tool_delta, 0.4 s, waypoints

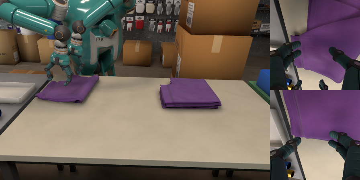R -365 434 935, -21 98 2, 97 22 -7, 64, tips 0 -41 145, 12 40 146, -12 40 146. L -343 436 1087, -26 96 -7, 96 25 -8, 64, tips 0 41 145, 12 -40 147, -12 -40 146. Base. Camera 533, 1 46 89, 100 -3 0

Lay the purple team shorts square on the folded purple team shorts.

R500635489484501508501t500500500i500500500m500500500 L537637480480507509500t500500500i500500500m500500501 B500500500
